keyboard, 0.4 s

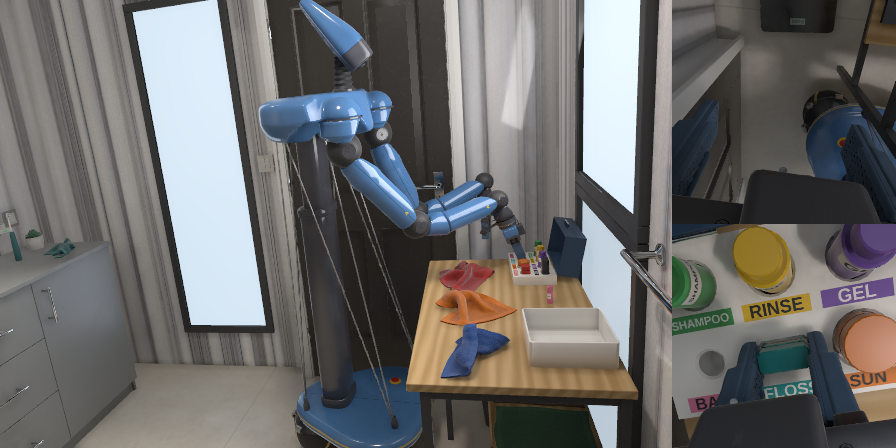R 601 664 1847, 33 94 -8, -23 0 -97, 35. L 575 676 2220, 0 100 0, -32 0 -95, 94. Base. Camera 712, -3 25 97, 99 11 0

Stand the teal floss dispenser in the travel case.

R> z12
